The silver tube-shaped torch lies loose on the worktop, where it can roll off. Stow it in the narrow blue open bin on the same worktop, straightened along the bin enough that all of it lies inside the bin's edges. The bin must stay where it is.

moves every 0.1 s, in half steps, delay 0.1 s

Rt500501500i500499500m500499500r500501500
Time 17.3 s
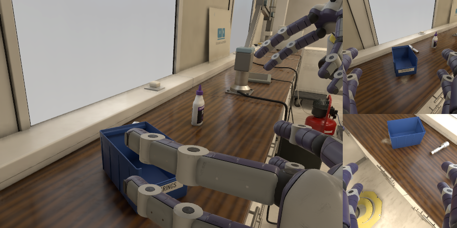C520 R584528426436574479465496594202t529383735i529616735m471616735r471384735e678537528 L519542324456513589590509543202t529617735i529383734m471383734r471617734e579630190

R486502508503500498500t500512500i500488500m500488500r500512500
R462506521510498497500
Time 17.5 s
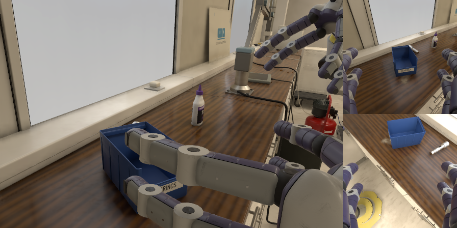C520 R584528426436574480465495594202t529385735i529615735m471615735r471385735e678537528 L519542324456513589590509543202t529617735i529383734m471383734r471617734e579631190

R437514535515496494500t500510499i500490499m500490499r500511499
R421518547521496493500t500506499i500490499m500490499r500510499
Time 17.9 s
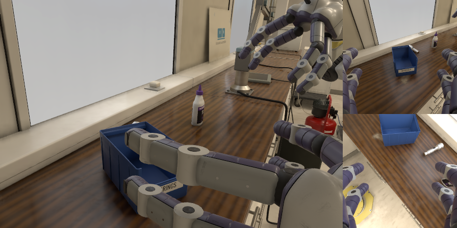C520 R570531435441580486460486591173t529399734i529598734m471598734r471402734e670538525 L519542324456513589590509543202t529617735i529383734m471383734r471617734e579630190

R410522552522498495500t500508500i500488500m500488500r500513500e465474487
R411524554523498496500t500508500i500488500m500488500r500512500e475466491
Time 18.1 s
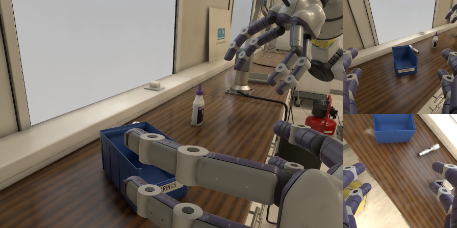C520 R560534441445583491457481588161t529403734i529590735m471590735r471410734e664538523 L518543324456513589590509543202t529617735i529383734m471383734r471617734e579630190

R412524551521496497500t500508500i500488500m500488500r500512500e468482488
R412528551519496496500t500509500i500488500m500488500r500512500e462496485
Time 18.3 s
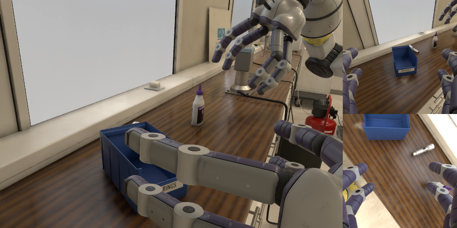C520 R551537447448585496454476585148t529409734i529583734m471583734r471418734e660534522 L519542324456513589590509543202t529617735i529383734m471383734r471617734e579630190

R413530553519496496500t500509500i500488500m500488500r500512500
R415530552520494498500t500510500i500488500m500488500r500512500
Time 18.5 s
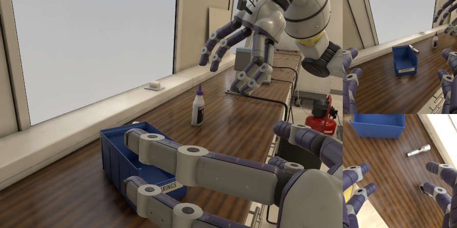C520 R541540454452587500450473583134t529415734i529575734m471575734r471426734e655533520 L518542324456513589590509543202t529617735i529383734m471383734r471617734e579630190

R415532552518494499500t500510500i500488500m500488500r500512500
R413536553517494497500t500510500i500488500m500488500r500512500
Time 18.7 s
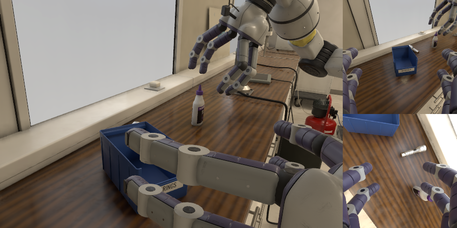C520 R532544460454589504447469579120t529422734i529568734m471568734r471433734e650533517 L519542324456513589590509543202t529617735i529383734m471383734r471617734e579630190

R415538552515494498500t500510500i500488500m500488500r500512500
R414540550515494498500t500511500i500488500m500488500r500512500
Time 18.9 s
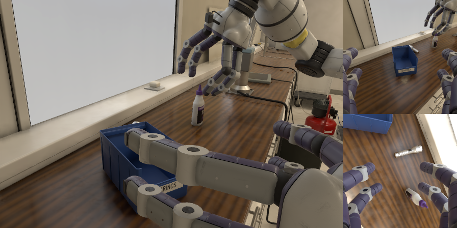C520 R522548466457590506443467575106t529428734i529560734m471560734r471441734e646533515 L519542324456513589590509543202t529617735i529383734m471383734r471617734e579630190

R415542552515494498500t500512500i500488500m500488500r500512500
R416546551515492498500t500512500i500488500m500488500r500512500
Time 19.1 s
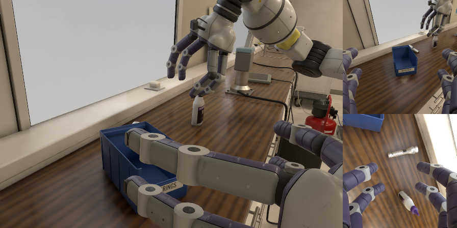C520 R513553471459591509440466572091t529436734i529553734m471553734r471448734e641533512 L519542324456513589590509543202t529617735i529383734m471383734r471617734e579630190

R418548550513492499500t500512500i500490500m500490500r500510500
R420552549512492500500t500512500i500495500m500495500r500505500
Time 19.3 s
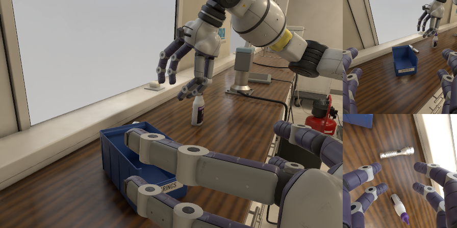C520 R504558477462592511436465568076t529444734i529545735m471545735r471456734e636533509 L519542324456513589590509543202t529617735i529383734m471383734r471617734e579630190

R427554545512492500500t500512500i500497500m500497500r500503500
R436552540510492501500t500501500
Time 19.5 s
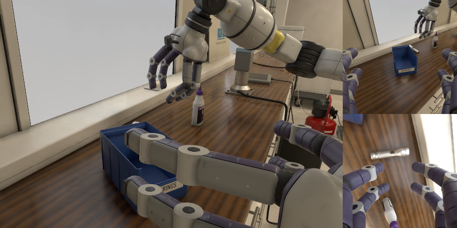C520 R496564483464592512432465565064t529452734i529542734m471542734r471459734e631533505 L519542324456513589590509543202t529617735i529383734m471383734r471617734e579630190

R448544534508494502500t500506498i500487497m500486497r500513497
R462538526506496503500t500505500i500499500m500499500r500500501
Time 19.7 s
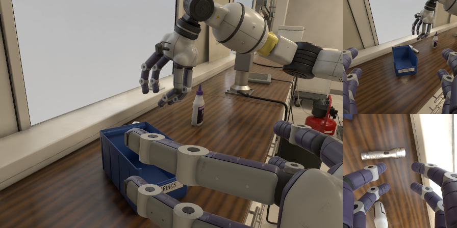C520 R489569487465593513429465561061t529454734i529540734m471540734r471460734e627534502 L519542324456513589590509543202t529617735i529383734m471383734r471617734e579630190

R476524514505498504500t500509499i500490498m500491498r500510498
Rt500501501i500506501m500506501r500494501
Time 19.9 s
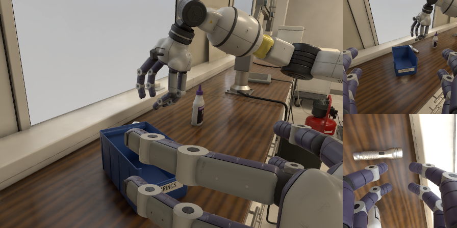C520 R486573489465593513428465560051t529459734i529536733m471535733r471464734e624534500 L519543324456513589590509543202t529617735i529383734m471383734r471617734e579630190

R498498501t500499501i500505501m500505501
hold
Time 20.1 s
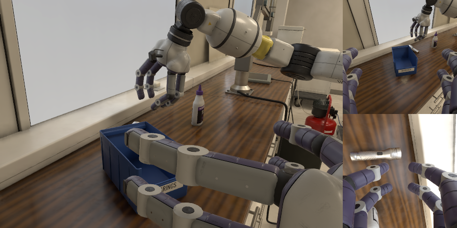C520 R485574490464592514429463560049t529461734i529536733m471536733r471465734e624535500 L519542324456513589590509543202t529617735i529383734m471383734r471617734e579630190

hold
R487512493500500496500
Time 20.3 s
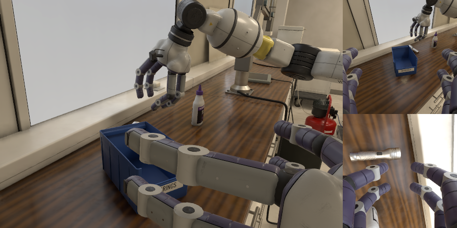C520 R485574490464592515429463560054t529460735i529539734m471539734r471461734e625535500 L519542324456513589590509543202t529617735i529383734m471383734r471617734e579630190

R468530484498500485500
R453548473497500479500
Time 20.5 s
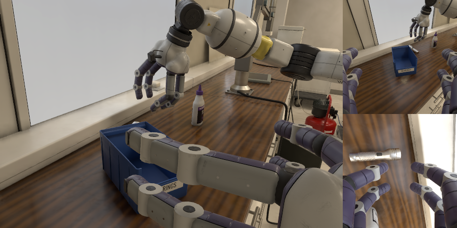C520 R484575489466593514428465560054t529460735i529540734m471540734r471460734e623535499 L519542325456513589590509543202t529617735i529383734m471383734r471617734e579630190

R447558470498500476500
R455558472500502479500
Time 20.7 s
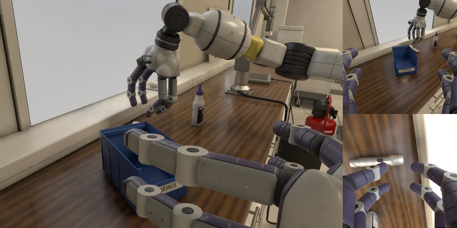C520 R478582486475596511425474560054t529460735i529540734m471540734r471460734e615533491 L518543324456513589590509543202t529617735i529383734m471383734r471617734e579630190

R465552478502502487500
R477548488505502493500
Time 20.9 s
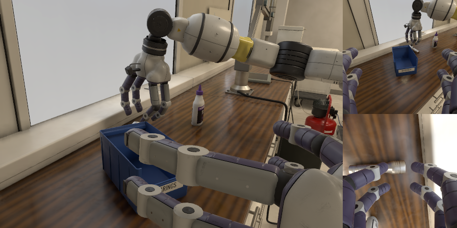C520 R474588483483598509423481561054t529460735i529540734m471540734r471460734e605532478 L518543324456513589590509543202t529617735i529383734m471383734r471617734e579630190

R489544497
R495538498504500503500
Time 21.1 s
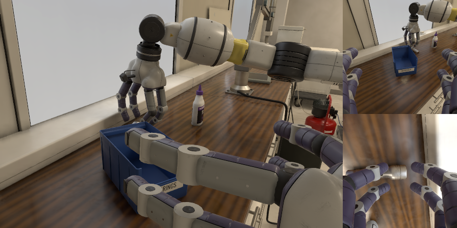C520 R472593482487599510423483561054t529460735i529540734m471540734r471460734e600531471 L519542324456513589590509543202t529617735i529383734m471383734r471617734e579630190

R500528500
R500518500
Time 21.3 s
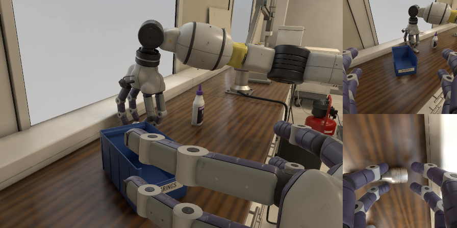C520 R472597482486598511423482561054t529460735i529540734m471540734r471460734e600534471 L519542324456513589590509543202t529617735i529383734m471383734r471617734e579630190

R499512498
R500508500
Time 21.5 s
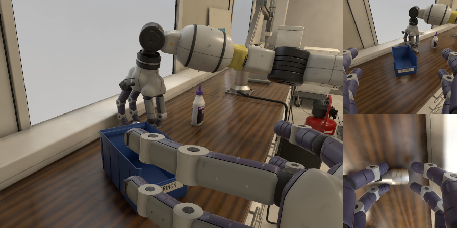C520 R472599482485598511423481561054t529460735i529540734m471540734r471460734e601535472 L519542324456513589590509543202t529617735i529383734m471383734r471617734e579630190

hold
hold
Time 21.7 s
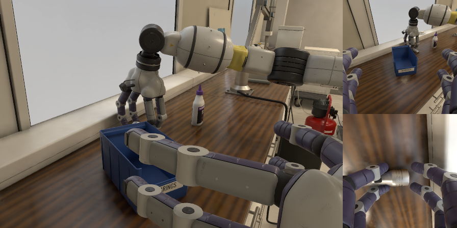C520 R472600482485598512423481561054t529460735i529540734m471540734r471460734e601536473 L519542324456513589590509543202t529617735i529383734m471383734r471617734e579630190

hold
hold
R499500498t500511500i500490500m500490500r500510500
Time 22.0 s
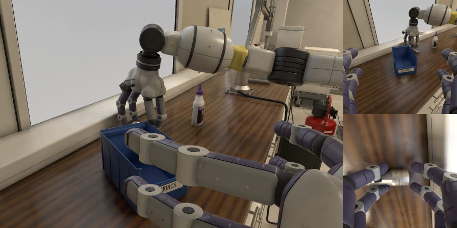C520 R472599482485598511423481561054t529460735i529540734m471540734r471460734e601536473 L519542324456513589590509543202t529617735i529383734m471383734r471617734e579630190

R500500496t500512500i500489500m500489500r500511500
Rt500512500i500488500m500488500r500511500
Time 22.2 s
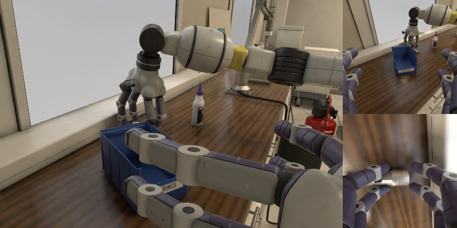C520 R472599482485598511423481561043t529466735i529535734m471535734r471465734e601536473 L519542324456513589590509543202t529617735i529383734m471383734r471617734e579630190

Ri500495500m500500501r500499500
Rt500501500i500499500m500498500r500501500
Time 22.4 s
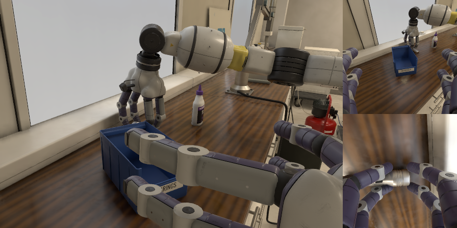C520 R472599482485598511423481561032t530471735i529529735m471531735r471469735e601536473 L519542324456513589590509543202t529617735i529383734m471383734r471617734e579630190

Rt500504498i500495498m500492497r500507498
Rt500507497i500491497m500488496r500512497
Rr500510497
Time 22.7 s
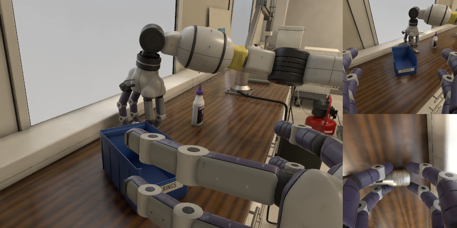C520 R472599482485598511423481561031t530472735i529529734m471531735r471469735e601536473 L519542324456513589590509543202t529617735i529383734m471383734r471617734e579630190

R500500500
Ri500495498
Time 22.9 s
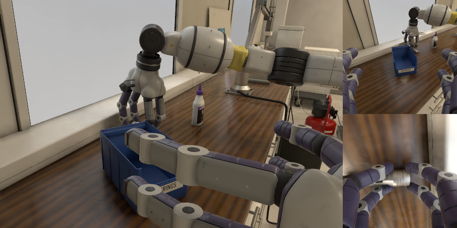C520 R472600482485598511423481561027t530473734i529526734m471531735r471470734e601536473 L519542324456513589590509543202t529617735i529383734m471383734r471617734e579630190

R500498500
R500488500
R500476500
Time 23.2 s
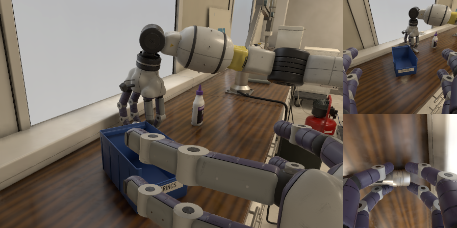C520 R472600482485598511423481561026t530473734i529525733m471531735r471470734e601536473 L519542324456513589590509543202t529617735i529383734m471383734r471617734e579630190

R502454499t500506498i500495499m500487496r500511497
R503436496t500507497i500494498m500485495r500513496
